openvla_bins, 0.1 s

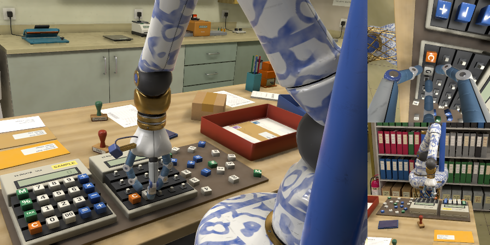R -77 145 806, -6 93 36, -23 -36 90, 31, tips 0 -23 147, 21 12 146, -20 12 146. Base. Camera 487, 6 -93 -36

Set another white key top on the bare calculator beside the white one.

138 123 132 128 125 127 56 128 128 128 128 128 128 128 128 128 128 128 128
